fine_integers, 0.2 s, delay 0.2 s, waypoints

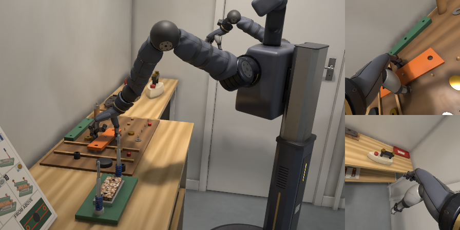R 539 -324 279, 0 0 -100, 100 1 0, 96, tips 15 -12 123, 21 106 124, 4 106 125, -13 107 122, -28 104 102. L 464 502 31, -3 6 -100, -88 -48 0, 71, tips 15 -3 125, 24 -89 125, 6 -90 125, -10 -40 66, -21 -39 59. Base. Camera -587 1397 621, 59 -74 -33, -77 -64 6
53876,-32411,27933,-22114,-22292,5,9600,1494,-1204,12306,2111,10564,12424,395,10632,12533,-1254,10667,12163,-2815,10435,10223,46443,50208,3094,-26667,15895,879,7112,1492,-337,12466,2362,-8941,12513,592,-8956,12534,-997,-4026,6592,-2119,-3928,5921,0,0,0

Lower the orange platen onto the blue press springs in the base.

53870,-32474,27884,-22219,-22208,5,9600,1492,-1200,12307,2112,10562,12425,393,10631,12533,-1256,10666,12164,-2816,10434,10224,46467,50141,3033,-26608,15917,689,6684,1492,-637,12466,2362,-8441,12513,592,-8556,12534,-1008,-4017,6496,-2131,-3934,5912,-1,-1,9
